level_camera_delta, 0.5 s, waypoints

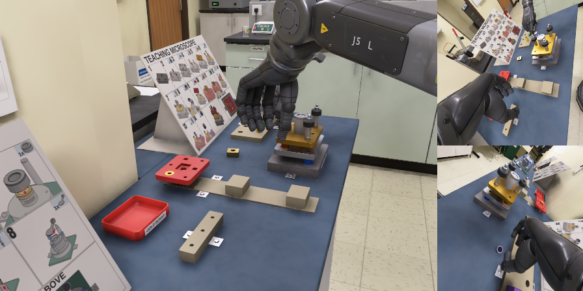R 180 384 1095, 0 100 0, -40 0 -92, 21, tips 17 22 107, 17 72 108, 6 44 74, -10 41 66, -22 39 60. L 89 237 621, 0 100 0, 38 0 -92, 36, tips 15 -21 124, 21 -72 125, 4 -72 125, -12 -73 122, -27 -75 109. Base. Camera 439, -1 40 92, 100 2 0

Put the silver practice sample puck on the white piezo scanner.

R500534502500499500496t500501500i500498500m500500500r500499500l501500500 L500500500500500500499t500500500i500500500m500501500r500500500l500500500 B500500500
